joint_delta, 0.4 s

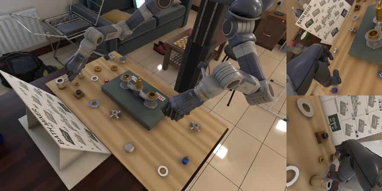R joints 44 48 -58 80 25 -64 -16, 634 -299 66, 19 -39 -90, 90 43 0, 16, tips 17 25 107, 17 68 108, 6 43 74, -10 40 66, -22 39 60. L joints 57 60 -57 95 69 -84 -16, 526 245 168, 2 -1 -100, -79 62 -2, 18, tips 17 -24 107, 17 -70 108, 6 -43 74, -10 -40 66, -21 -39 60. Torso joints 650. Base. Camera 938 414 713, -53 -43 -73, -68 72 7

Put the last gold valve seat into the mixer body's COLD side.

R488458480491387538571501t500500500i499500500m500500500r500500499l500500500 L502582550284602469276501t500500500i500500500m500500500r500500499l500500500 T502 B500500500
